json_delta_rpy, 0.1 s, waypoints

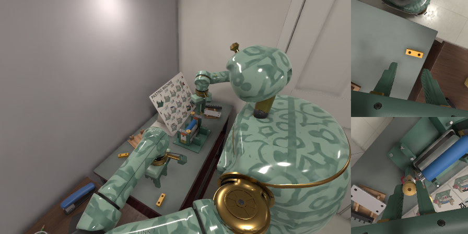R 387 -331 942, 0 0 -100, 52 85 0, 23. L 356 152 951, 0 0 -100, -8 100 0, 44. Base. Camera 125 425 1514, 40 -69 -61, -88 -48 -3

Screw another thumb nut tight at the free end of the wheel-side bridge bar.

{"right": {"position": {"x": -0.7, "y": -0.7, "z": -3.4}, "rotation": {"roll": 0.0, "pitch": 0.0, "yaw": -1.0}, "grip": 0.13}, "left": {"position": {"x": 0.1, "y": 0.4, "z": -0.2}, "rotation": {"roll": 0.1, "pitch": 0.0, "yaw": -0.6}}, "base": {"forward": 0.0, "left": -0.1, "turn_left": 0.0}}
